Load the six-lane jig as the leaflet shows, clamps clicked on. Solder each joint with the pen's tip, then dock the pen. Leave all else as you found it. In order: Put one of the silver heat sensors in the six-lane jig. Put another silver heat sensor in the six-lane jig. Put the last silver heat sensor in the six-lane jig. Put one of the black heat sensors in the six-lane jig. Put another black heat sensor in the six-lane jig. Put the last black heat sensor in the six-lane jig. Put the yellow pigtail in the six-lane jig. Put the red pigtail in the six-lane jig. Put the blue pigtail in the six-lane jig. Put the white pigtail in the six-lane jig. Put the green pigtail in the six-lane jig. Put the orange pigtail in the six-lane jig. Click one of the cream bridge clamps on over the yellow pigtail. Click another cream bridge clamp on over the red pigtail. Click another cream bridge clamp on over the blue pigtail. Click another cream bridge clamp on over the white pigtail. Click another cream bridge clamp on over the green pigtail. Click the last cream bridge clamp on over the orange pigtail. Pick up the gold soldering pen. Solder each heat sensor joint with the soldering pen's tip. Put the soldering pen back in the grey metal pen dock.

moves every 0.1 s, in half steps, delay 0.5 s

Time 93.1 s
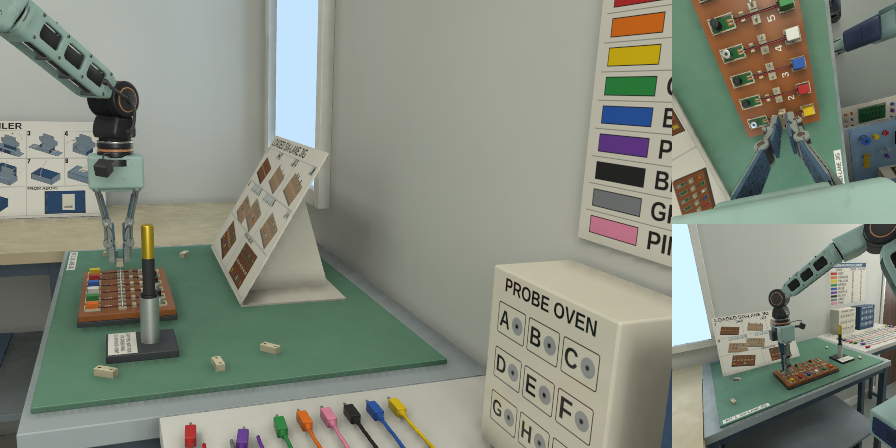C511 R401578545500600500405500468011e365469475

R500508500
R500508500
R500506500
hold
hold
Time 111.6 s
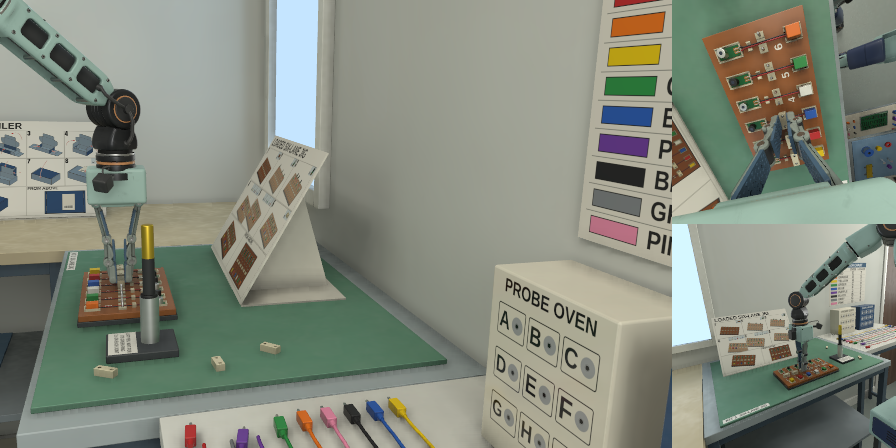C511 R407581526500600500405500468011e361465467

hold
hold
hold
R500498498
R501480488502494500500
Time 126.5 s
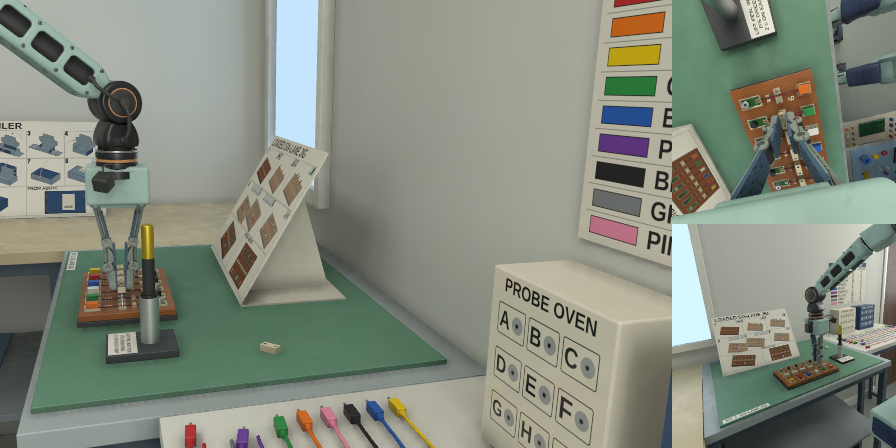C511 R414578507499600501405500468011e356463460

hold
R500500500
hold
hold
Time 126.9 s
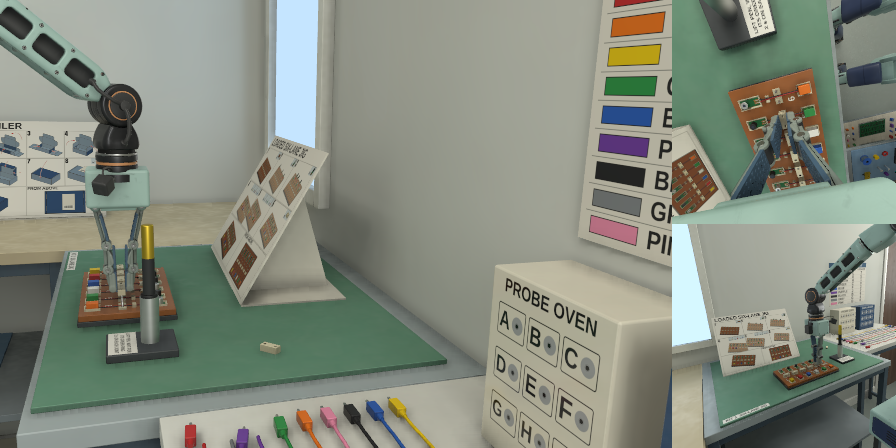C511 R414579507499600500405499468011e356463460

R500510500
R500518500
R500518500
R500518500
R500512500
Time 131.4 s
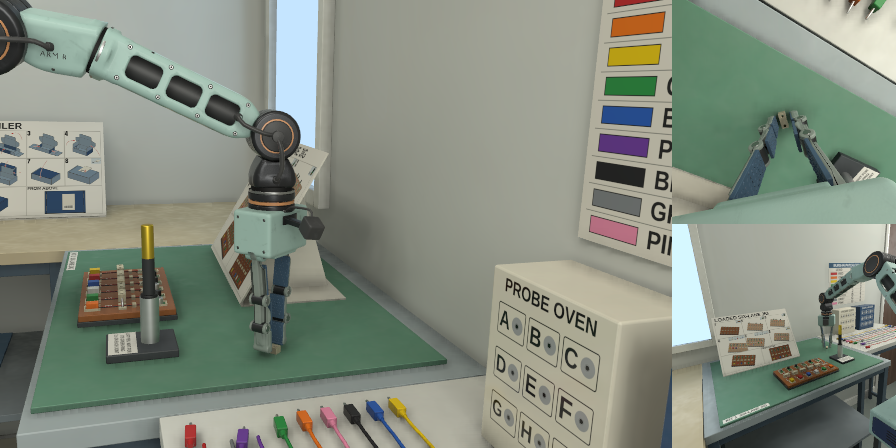C511 R479587469500600500451500413023e399487448

R500500502500500500500
hold
R500500500
hold
R498484500500504500500
R496452502498508502500
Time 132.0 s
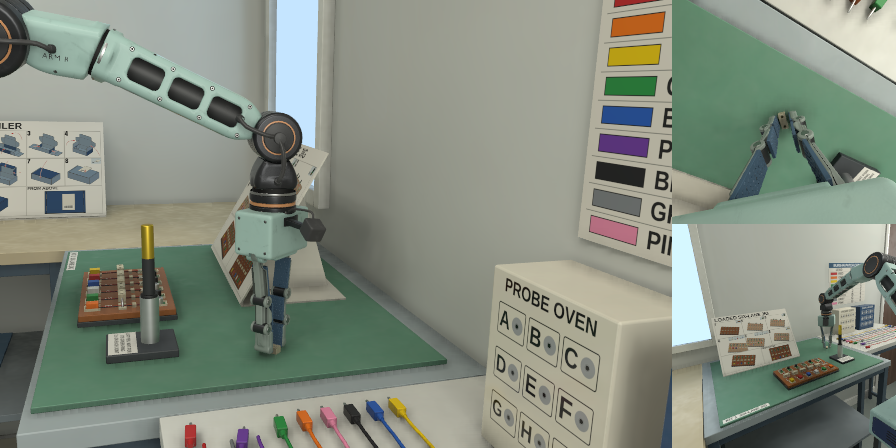C511 R479587469499600500451500413014e400488448

R474440515496516504500
R438452537494526503500
R410470552492534503500
R397486559492536503500
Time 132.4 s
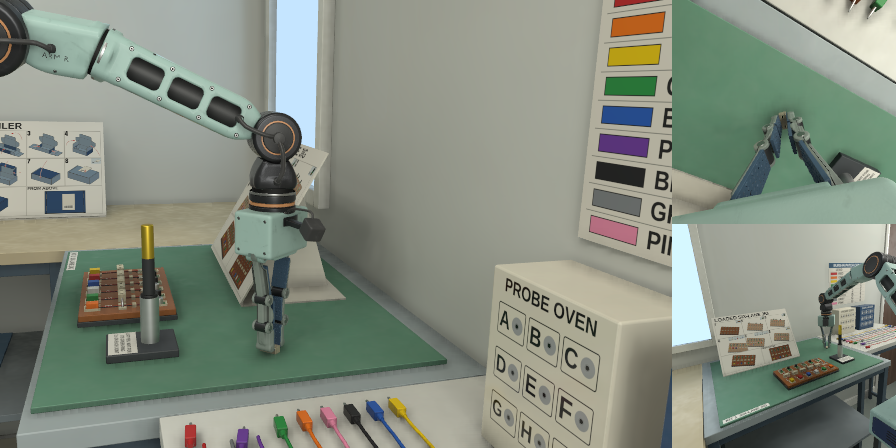C511 R479587469499600500451500413011e400488448

R393496559496536504500
R391492554500536500500
R388486552502536498500
R386488550504536498500
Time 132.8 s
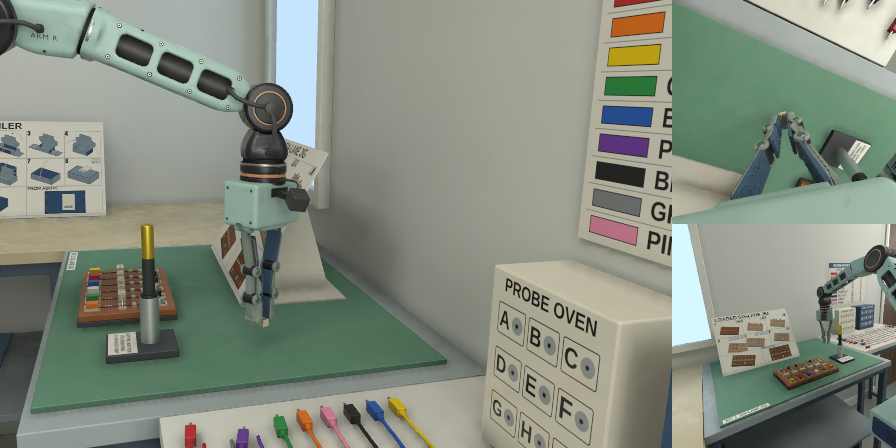C511 R473577473498600498441497420011e393481451

R392494545504534498500
R399500539506530497500
R420508529506524499500
R447518520504514500500
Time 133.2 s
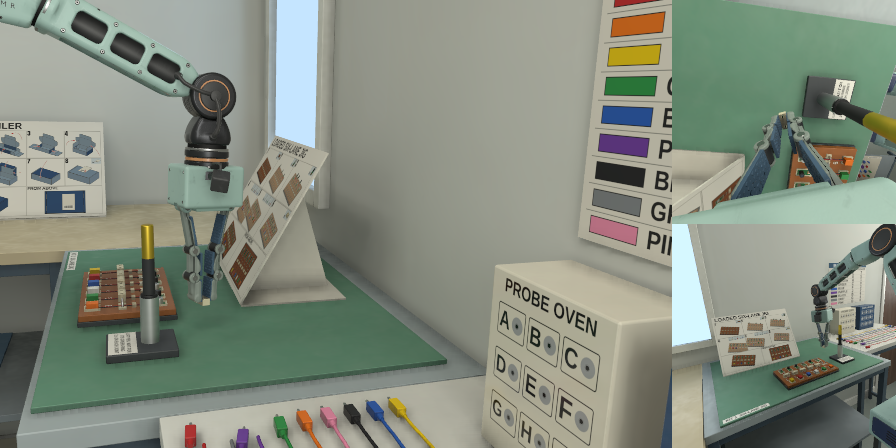C511 R449574485497600495421494439011e377471457

R473524511
R487522505
R498514502500500500500
hold
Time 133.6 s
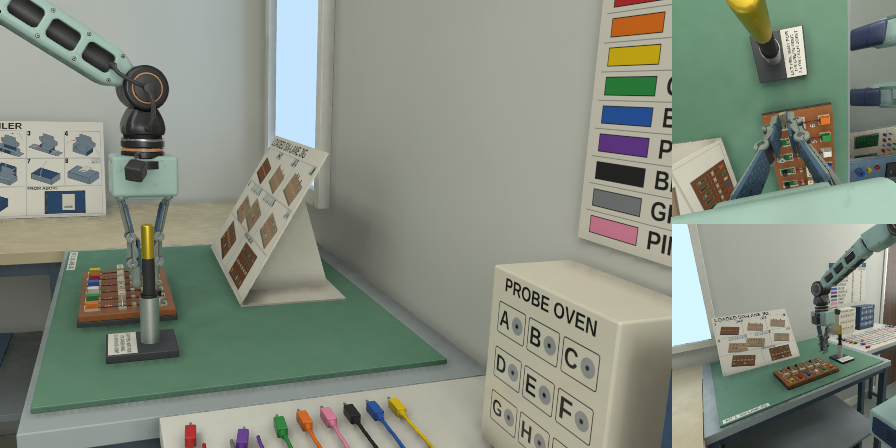C511 R428572494499600498409498459011e357463457

R500502500
hold
hold
R500502498
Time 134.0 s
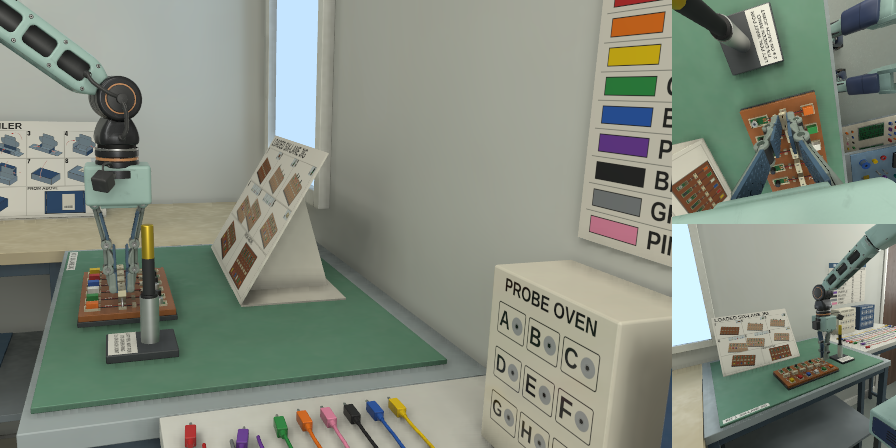C511 R417577498499600500405500467011e354462458

R500506498
R502508500
R502508500
R500508500
R500508500
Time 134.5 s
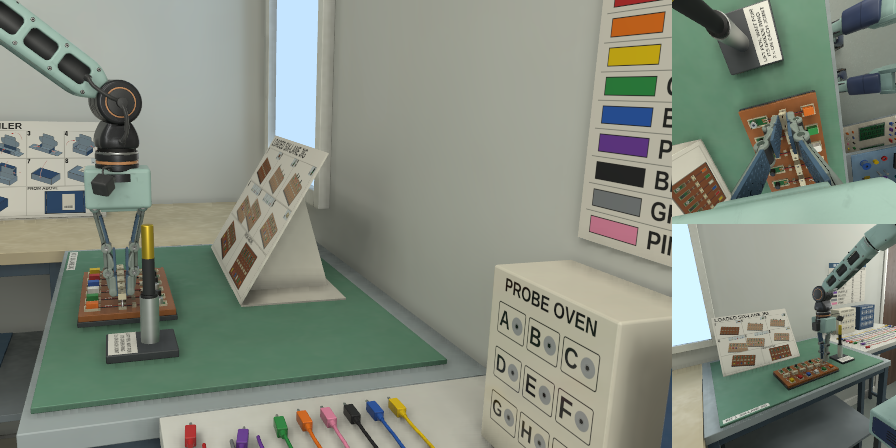C511 R417578498499600500405500468011e354462458

hold
hold
hold
R500508500
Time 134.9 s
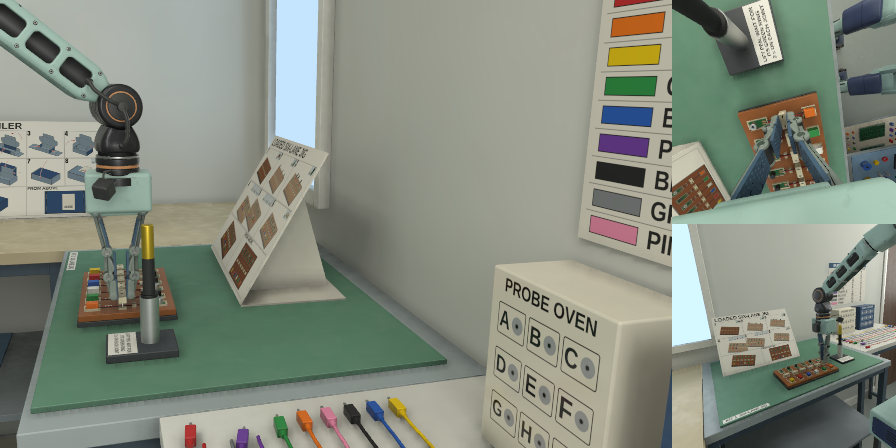C511 R417580498499600500405500467011e355462458

R500518500
R500518500
hold
R500510500
R500504500
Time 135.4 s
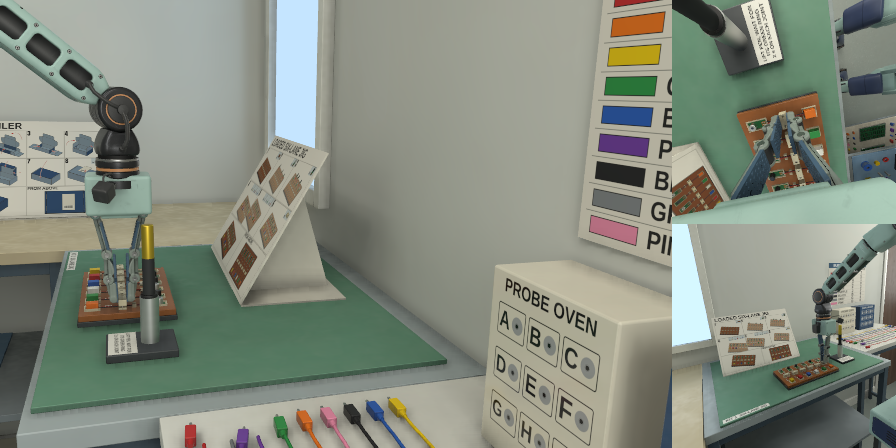C511 R417580498499600500405500468011e355463458

R500502500
hold
hold
R500502500500500500514
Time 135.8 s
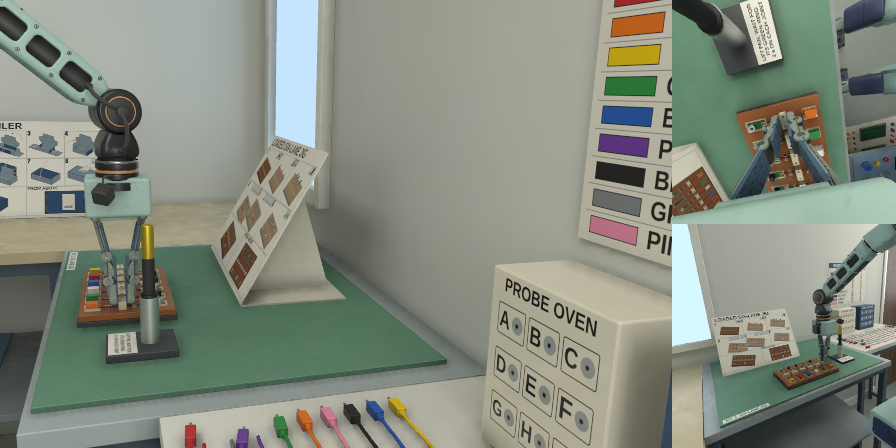C511 R417581498500600501405500467011e356463458

hold
hold
hold
R502482496500510500500
R505450492500528500500
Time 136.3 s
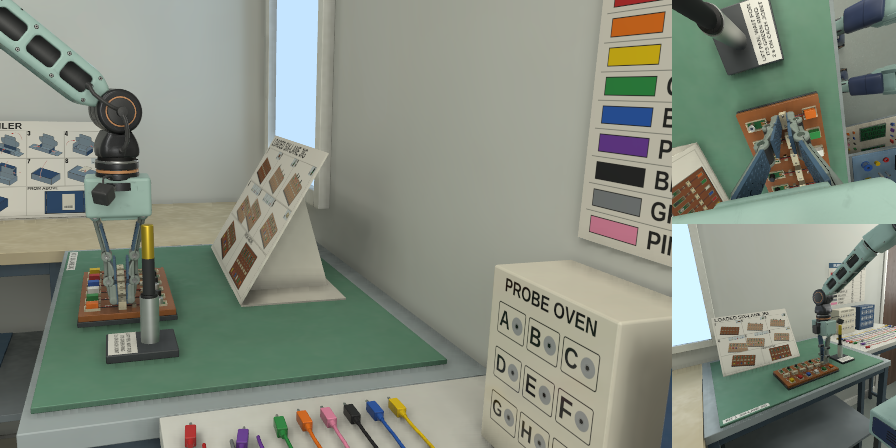C511 R417581498500600500405500467011e356463458

R512424481500550500500
R520416468500570500500
R527412457500584500500
R527412453500588500500
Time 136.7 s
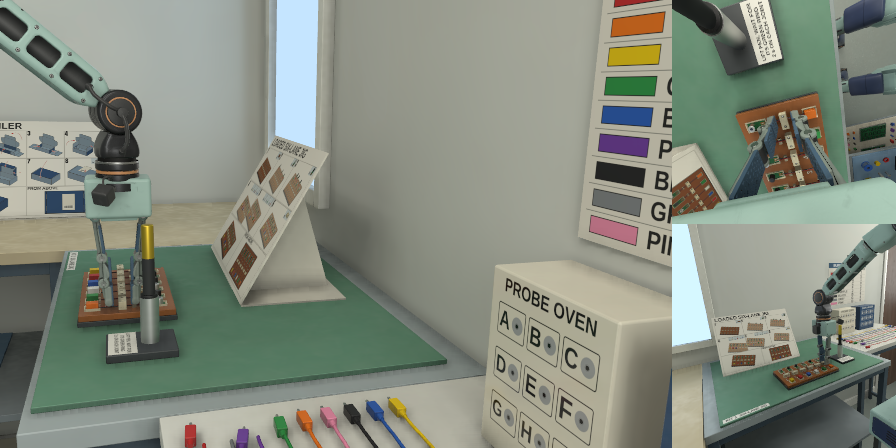C511 R417581498499600500405500467025e356463458

R532414449500588500500
R534416445500588502500
R539426442500586502500
R543436436500586502500
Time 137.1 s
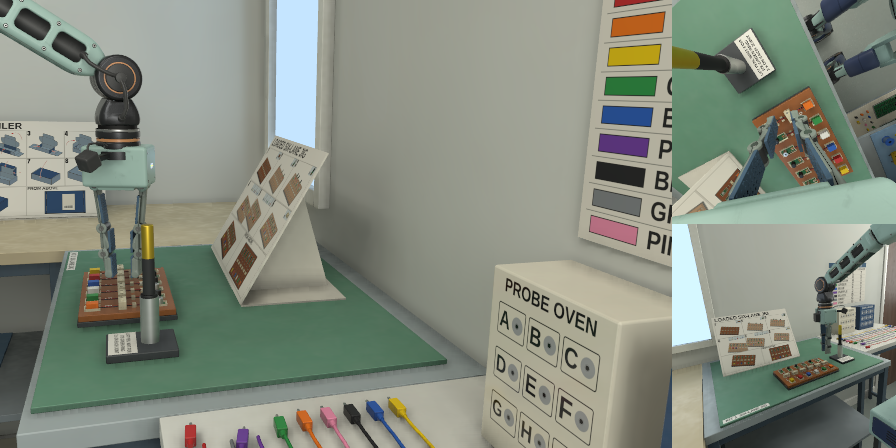C511 R420567493500600501400500503025e349461456

R541460440500572502500
R532492451500542502500
R522508468498520500500
R509508487498508500500
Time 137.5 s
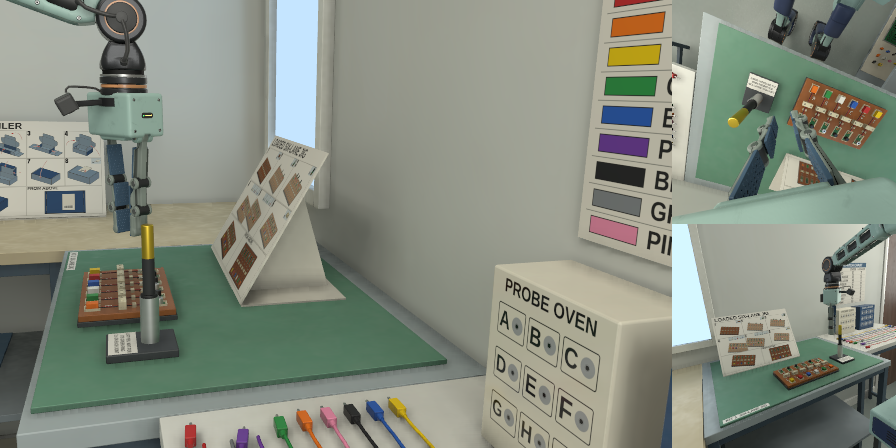C511 R426550484501600501418500558025e345461454

hold
R500500500
hold
R500512500500498500504
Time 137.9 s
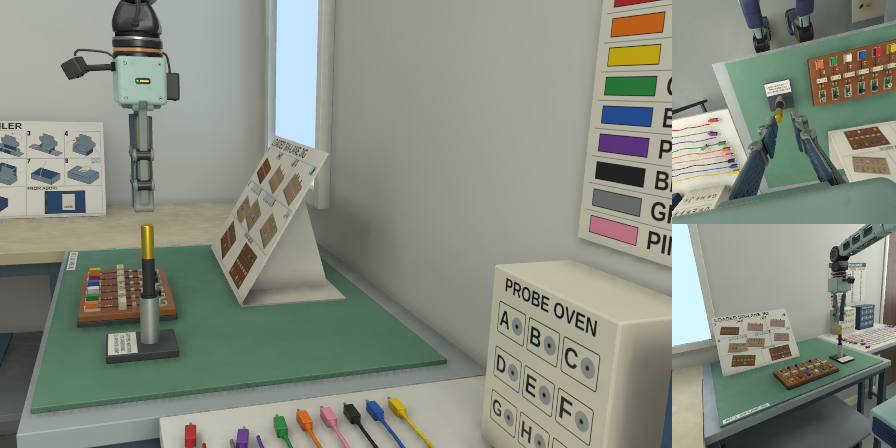C511 R435538470499600501464498593025e350461453

R500536502
R500554502
R500558500
R500544500
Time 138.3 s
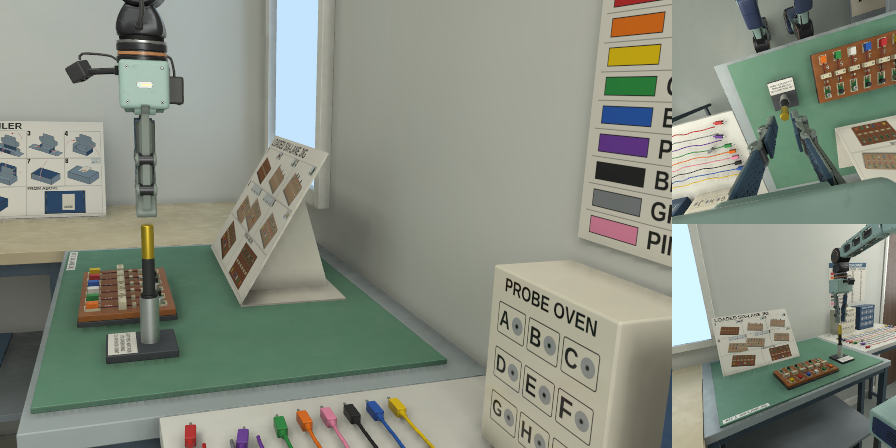C511 R437539469499600501468499595025e351461453

R500520500
hold
hold
R500500500500500498470
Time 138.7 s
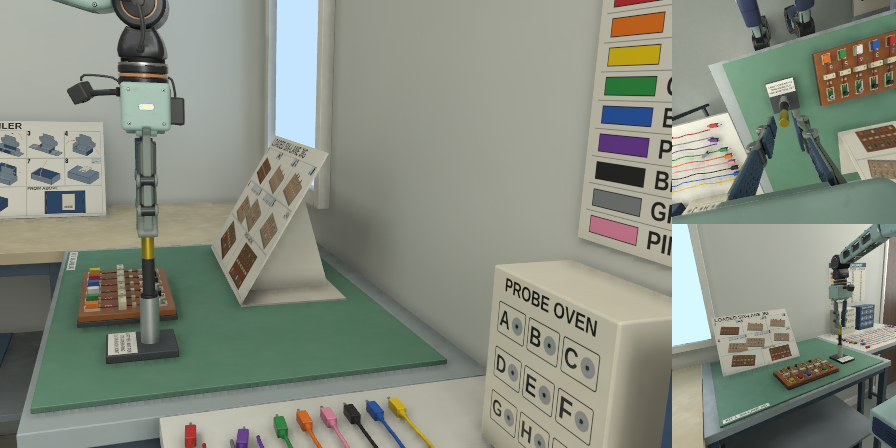C511 R437548469499600501467499594029e352462453

hold
hold
hold
hold
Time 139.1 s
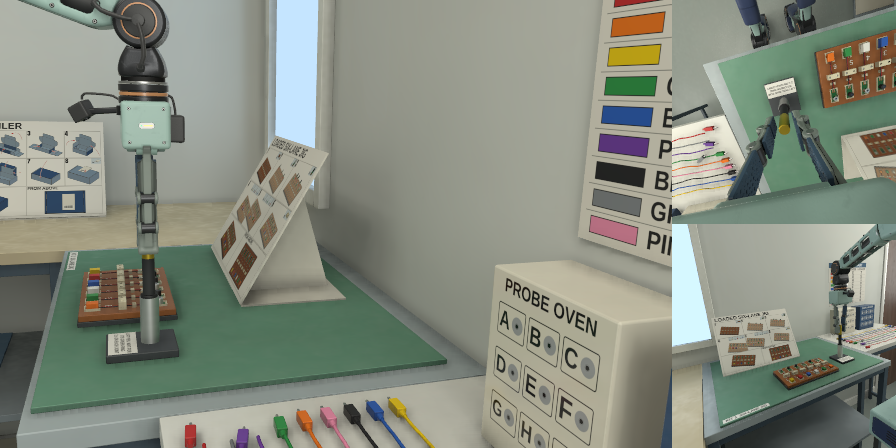C511 R437552469499600501467499594029e353462453

hold
R500494500
R500464500
R500430502
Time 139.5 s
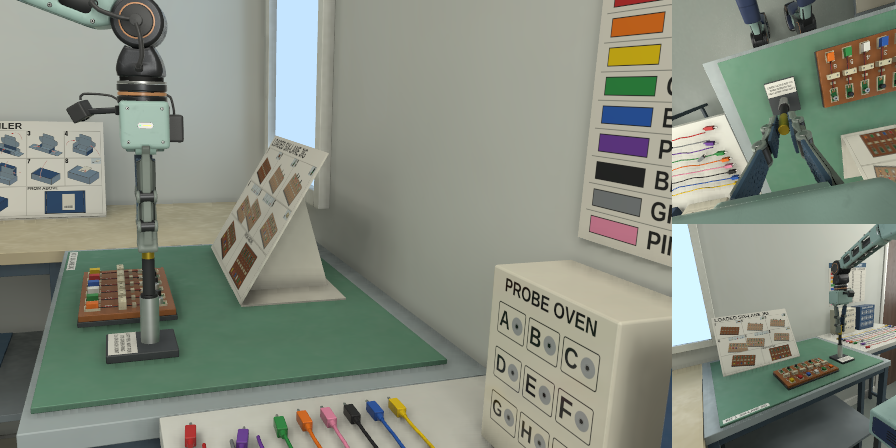C511 R437552469500600501467499594016e352462453

R494408515
R488404537
R476438576
R466482609
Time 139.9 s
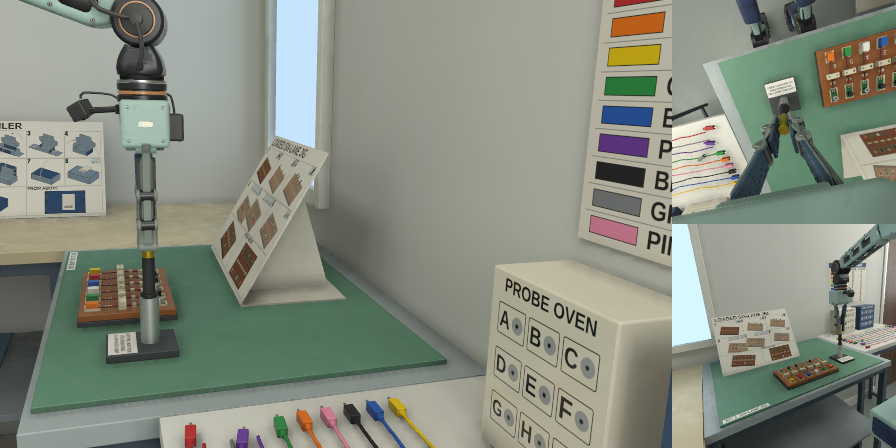C511 R437551469500600501467499594015e352462453

R460506626
R458512626
R460514624
R460514624
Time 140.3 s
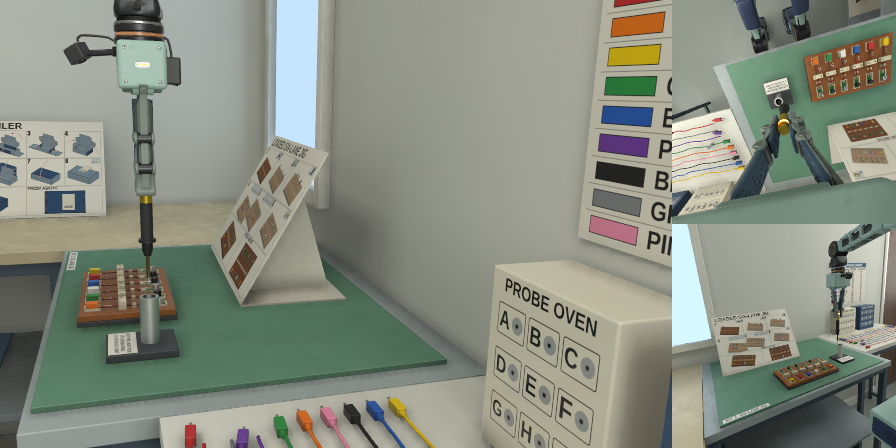C511 R435531475501600501467499595015e349461453

R460514624
R460514626
R460516624
R461520616
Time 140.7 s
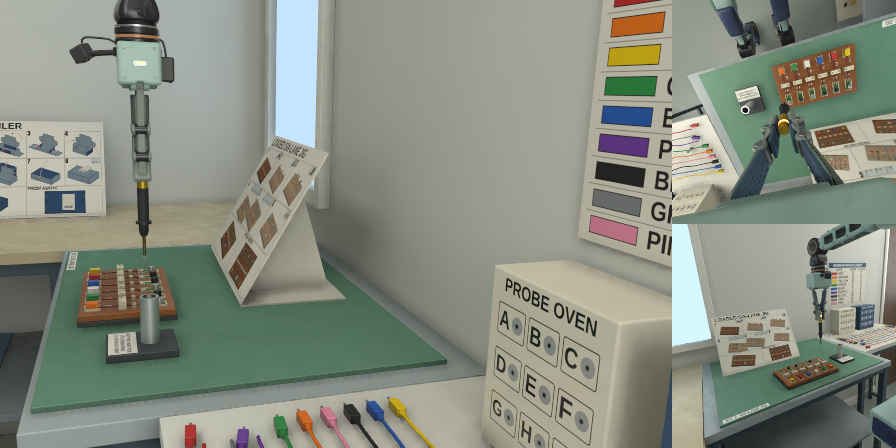C511 R425532502500600500467500594015e349461457

R469534595502500500500
R478546570
R490546537
R495538511
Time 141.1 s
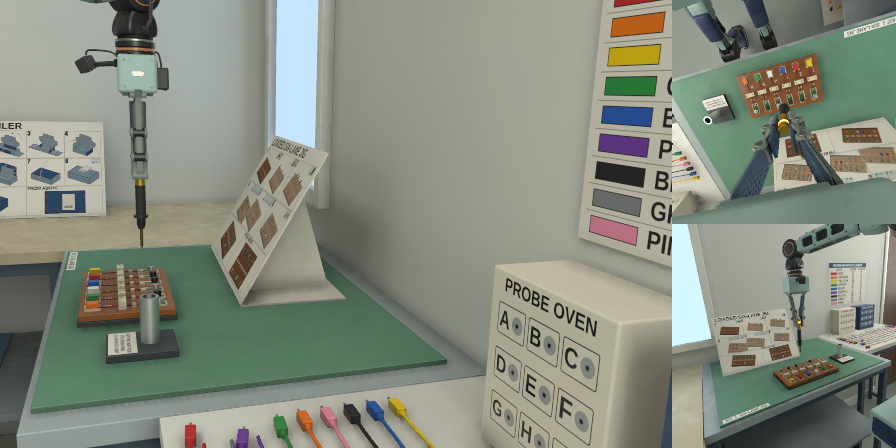C511 R417535525500600500467500594015e355463464

R500520498
hold
R500500500
R500500500
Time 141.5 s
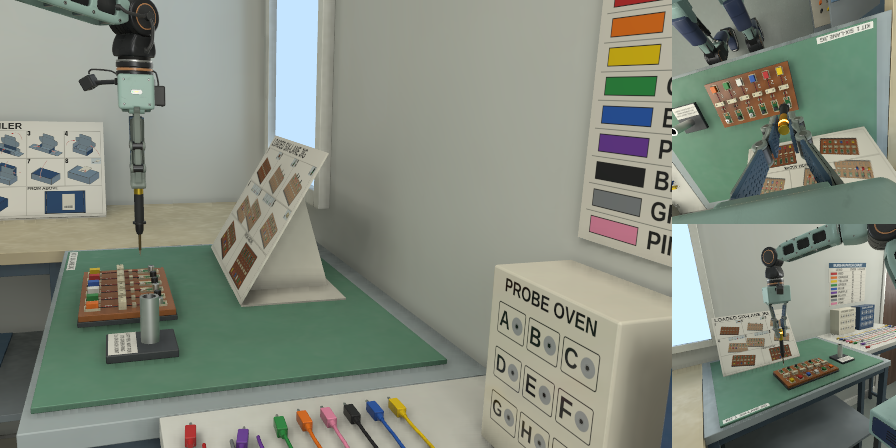C511 R410544547499600499467500594015e362467474

hold
hold
hold
hold
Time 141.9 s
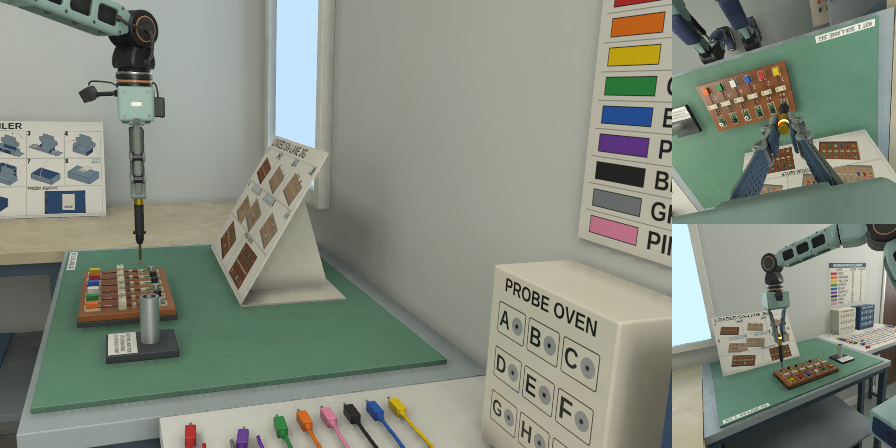C511 R409547548500600500467500595015e363467474

hold
R500500500
hold
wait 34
R500508500
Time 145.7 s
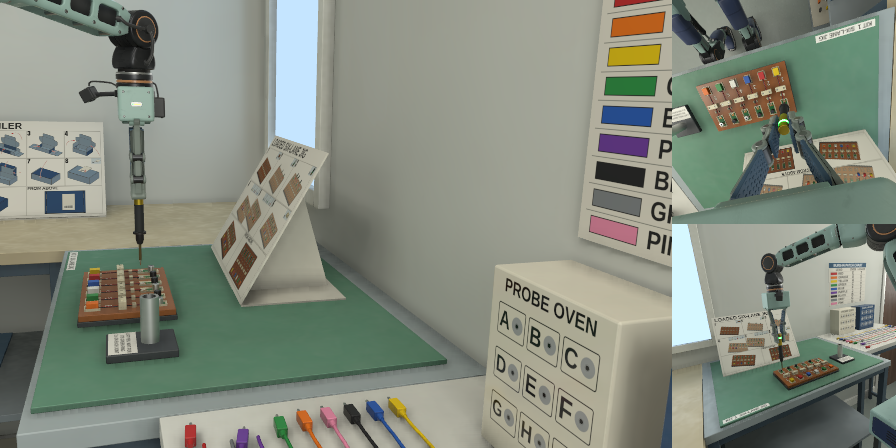C511 R409547548500600500467500594015e363468474

R500516500
R500516500
R500510500
R500506500
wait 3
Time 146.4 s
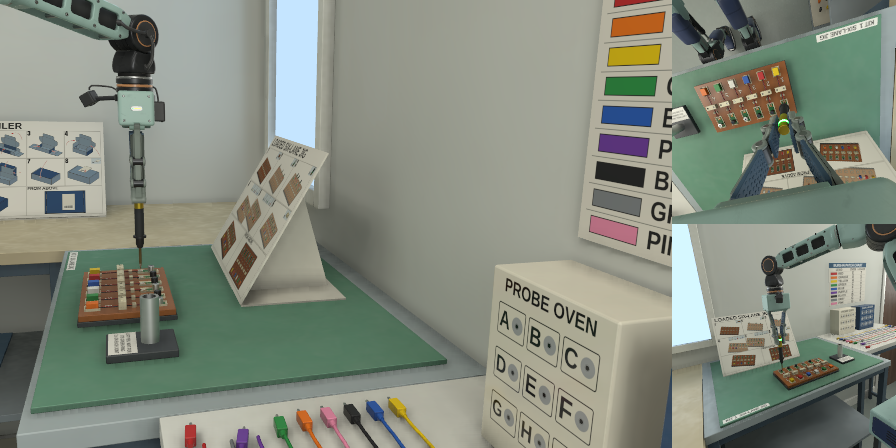C511 R409550548499600500467500594015e363468474

hold
hold
hold
hold
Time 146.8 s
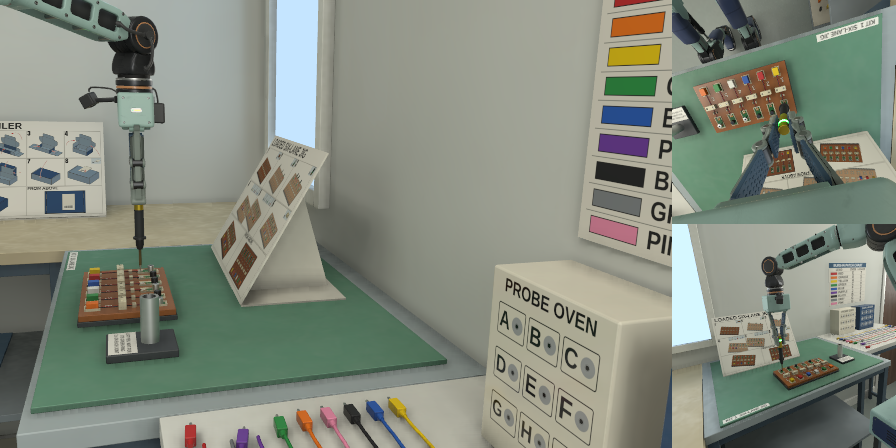C511 R409550548500600500467500594015e363468474

hold
hold
hold
hold
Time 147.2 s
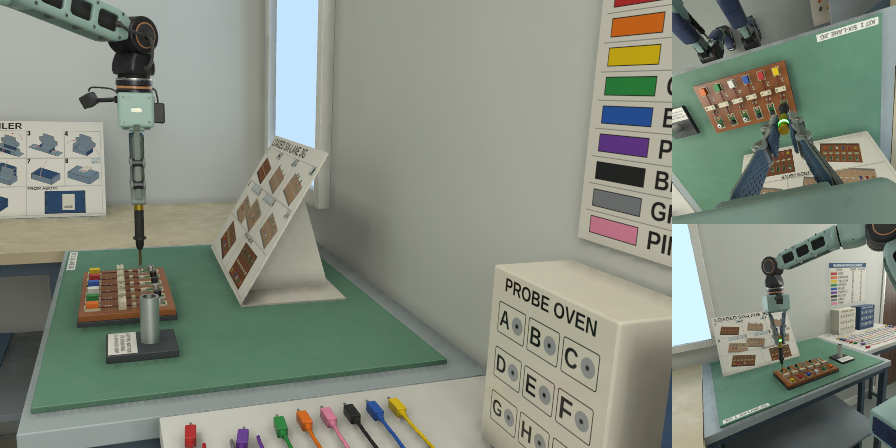C511 R409550548500600500467500594015e363468474

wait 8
R500494498
R503484492
R512484465
R518494442
R515506453
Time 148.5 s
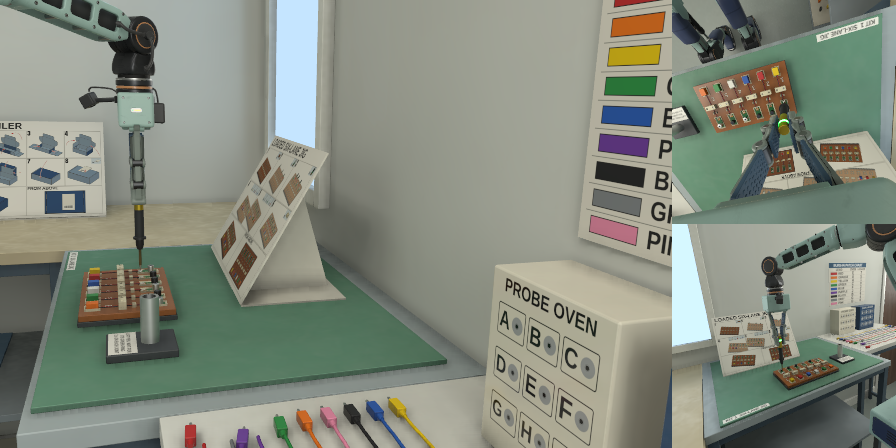C511 R409550548500600500467500594015e363468474

R506512483
R500514498
R498510500
R500504500
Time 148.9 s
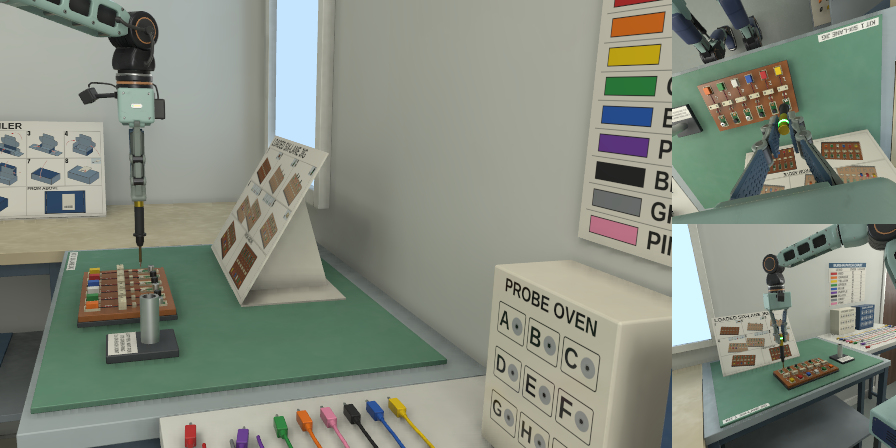C511 R411548545500600500467500594015e362467473

hold
hold
hold
R500502500
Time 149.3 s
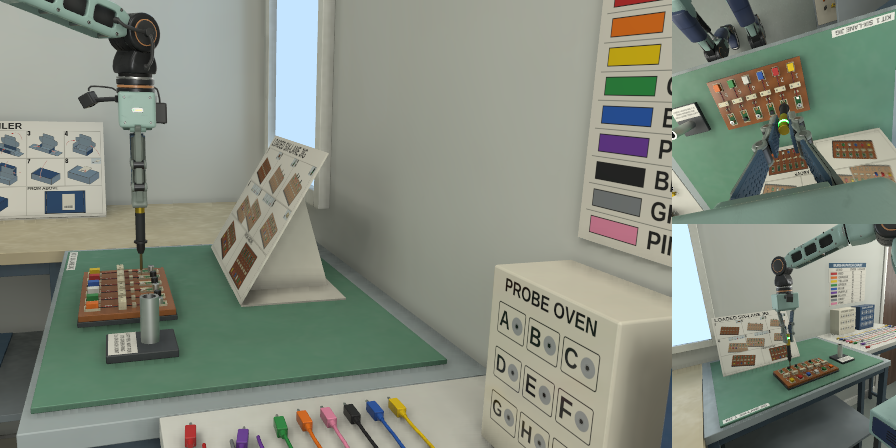C511 R413550539500600500467500595015e360466470

hold
hold
hold
hold
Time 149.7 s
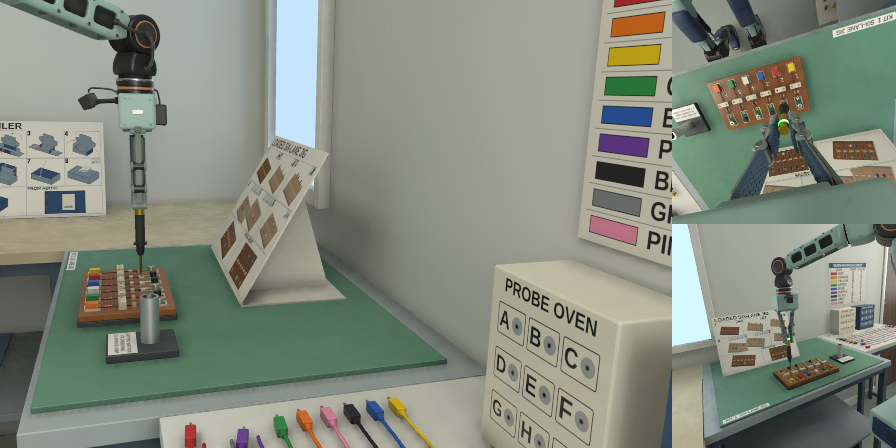C511 R413550539499600500467500594015e360466470

hold
hold
hold
hold
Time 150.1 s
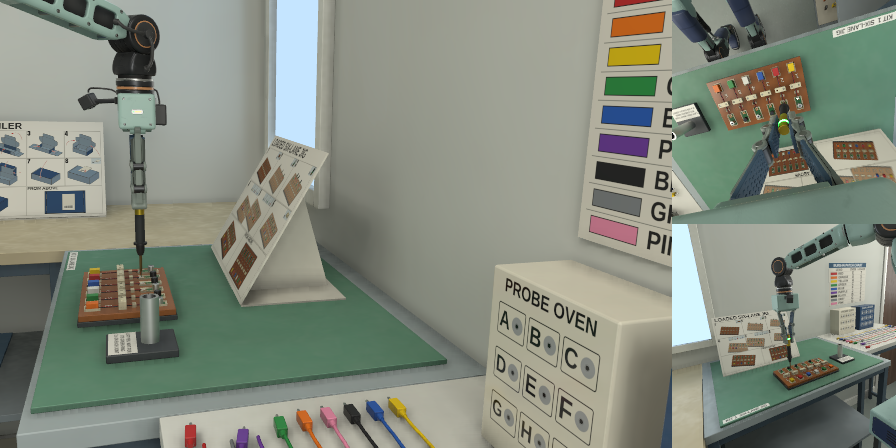C511 R412550539500600500467500594015e360466470

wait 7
R502492498
R505482490
R512484463
R518494442
R515506455
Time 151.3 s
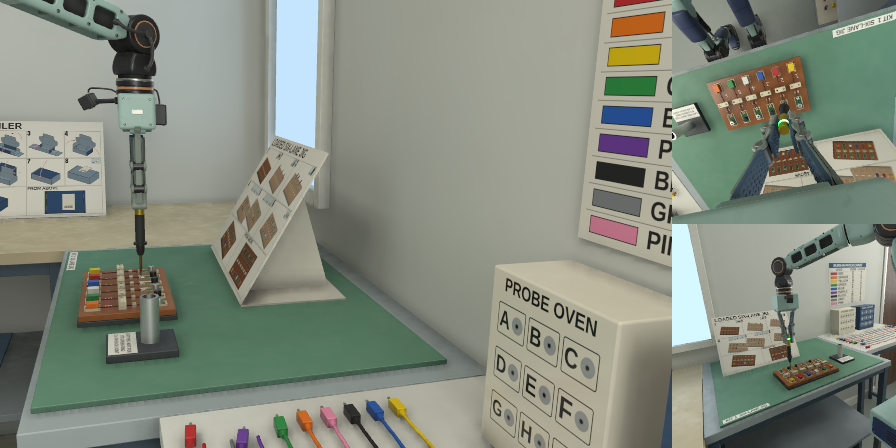C511 R413550539500600500467500595015e360466470

R506514483
R500514498
R500510500
R500504500
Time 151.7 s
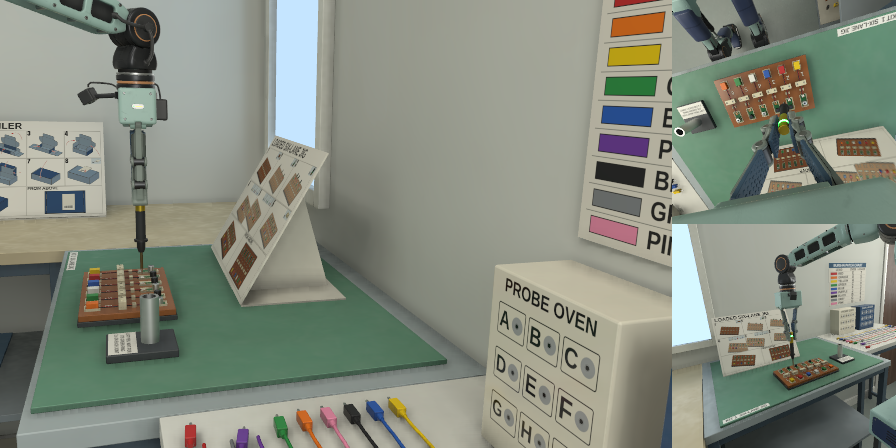C511 R415548533500600500467500594015e359465468

hold
hold
hold
hold
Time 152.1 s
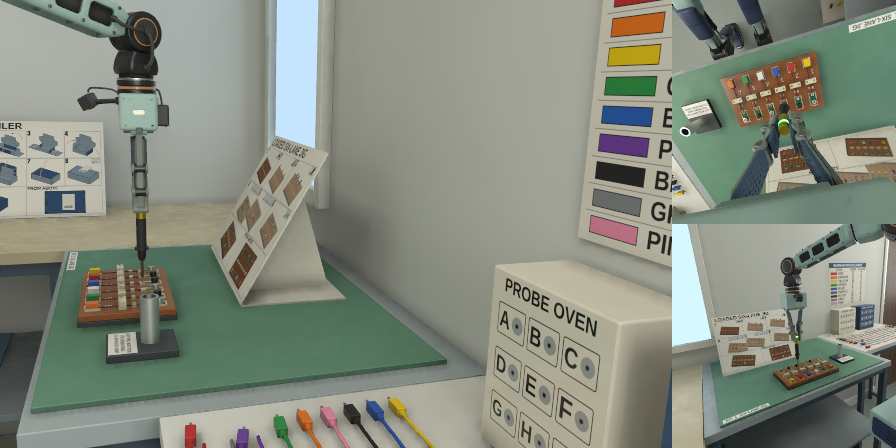C511 R416550529500600500467500595015e358464466

hold
hold
hold
hold
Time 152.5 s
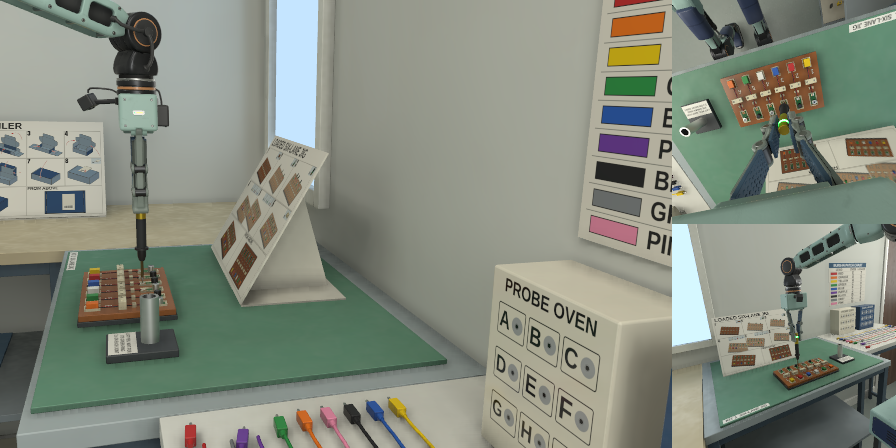C511 R416550529500600500467500595015e358464466

hold
hold
hold
hold
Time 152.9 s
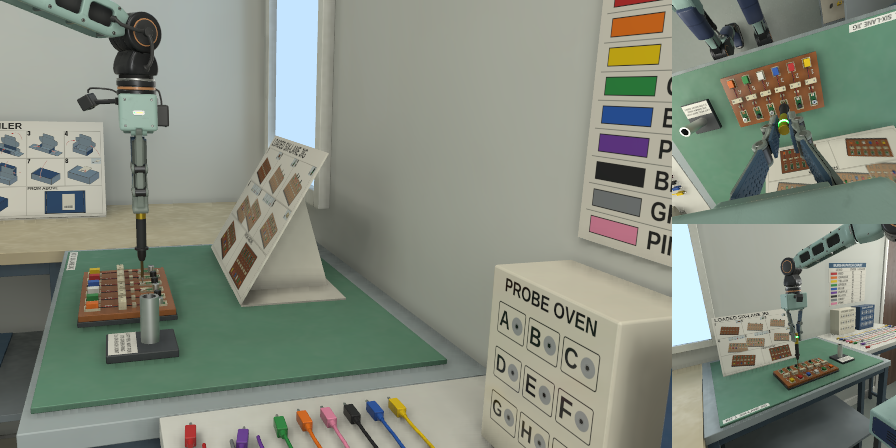C511 R416550529500600500467500595015e358464466

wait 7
R500492498
R503482490
R512484465
R518494442
R515506455500502502500
R506512483
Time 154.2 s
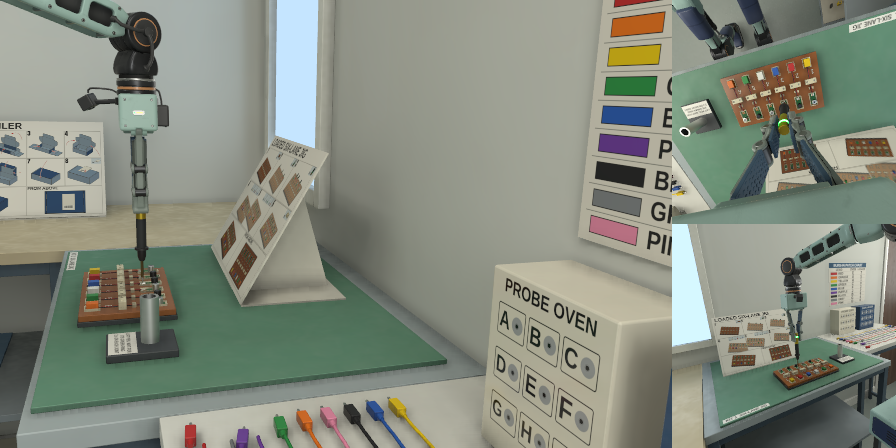C511 R416550529500600500467500595015e358464466

R502514498
R500510500
hold
hold
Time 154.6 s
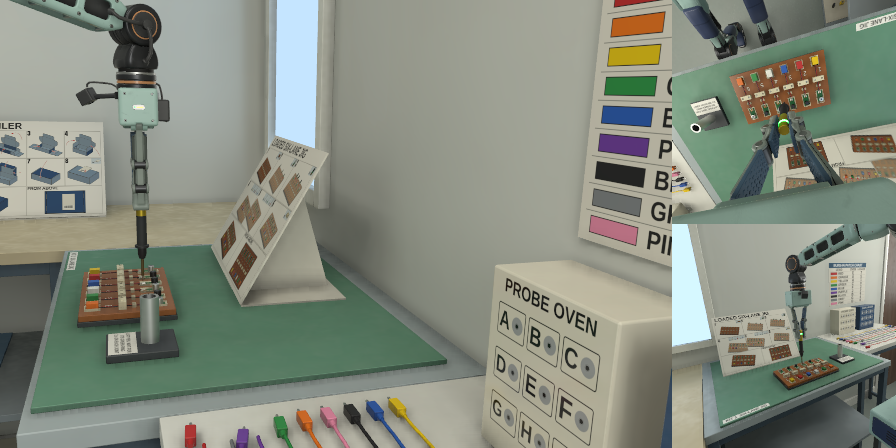C511 R418548522500600501467499594015e355463463

hold
hold
hold
hold
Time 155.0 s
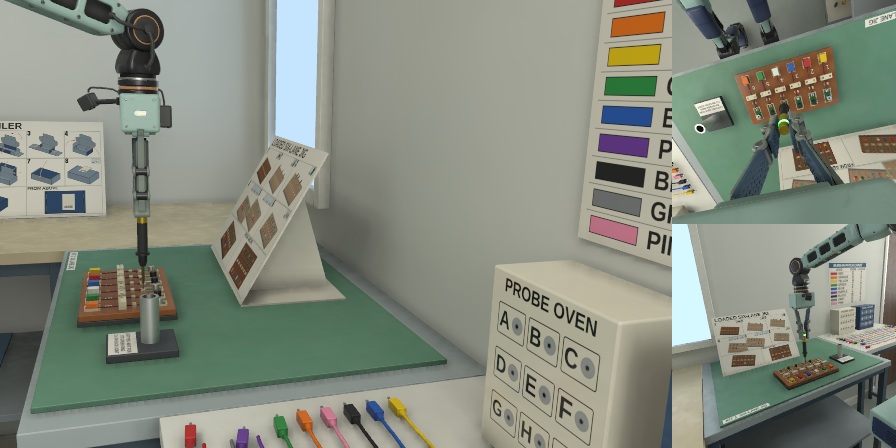C511 R419550520499600500468500595015e355463463

hold
hold
R500502500
hold
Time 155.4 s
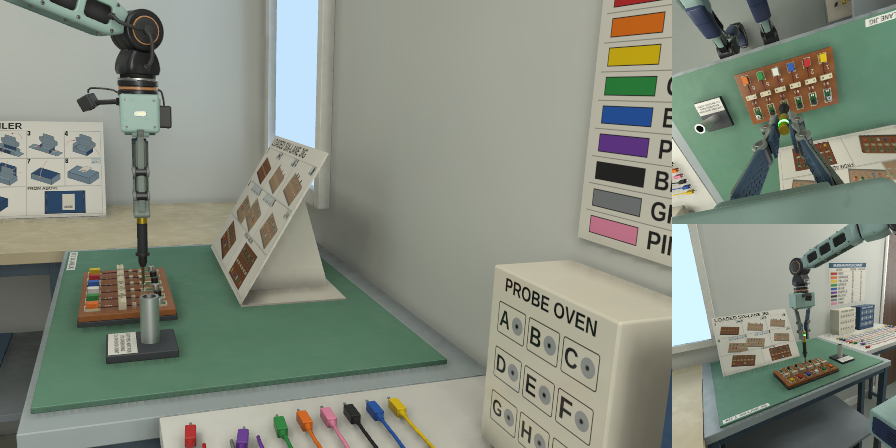C511 R419550520499600500468500595015e355463463

hold
hold
hold
hold
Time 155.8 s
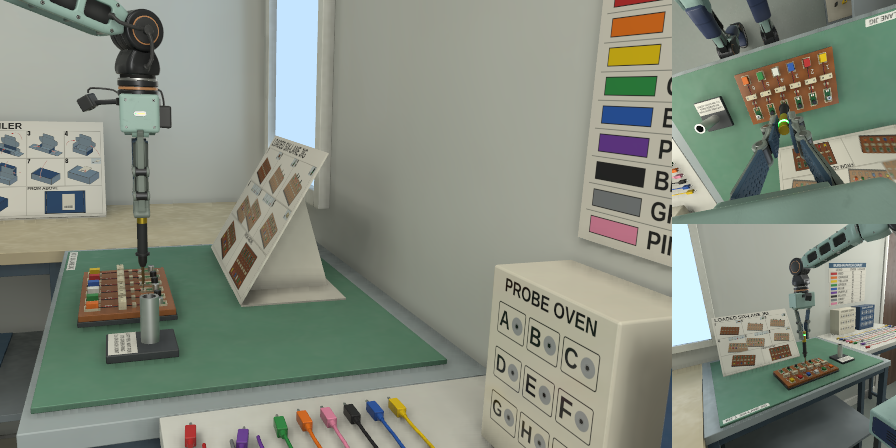C511 R419550520499600500468500595015e355463463

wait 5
R500492498
R501482490500498500500
R510484463
R520494442
R517506454
R506512483
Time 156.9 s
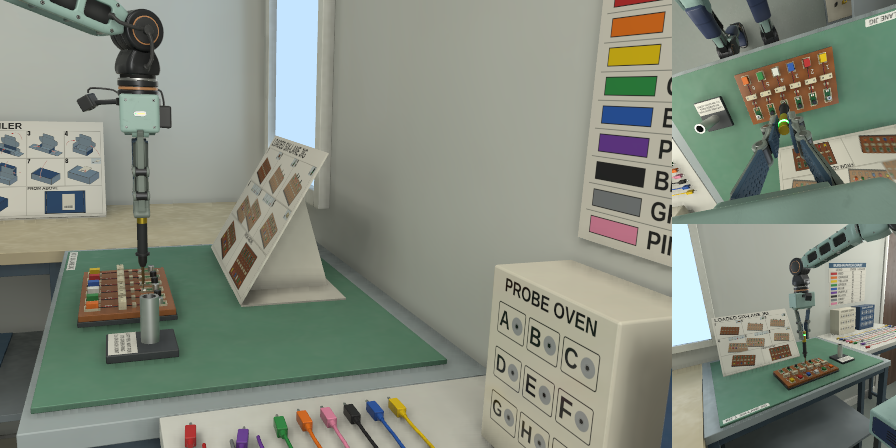C511 R419550520499600500468500595015e355463463

R500512500
R500510500
R500506500
hold
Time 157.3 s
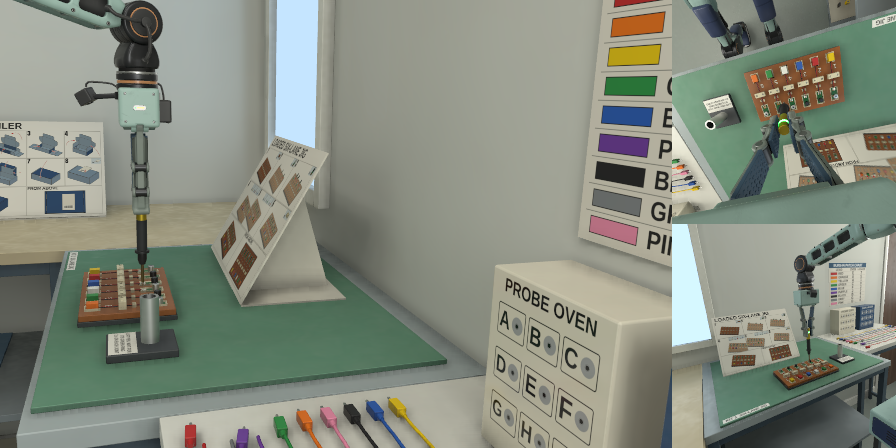C511 R421548515499600500467500594015e353462460

hold
hold
hold
hold
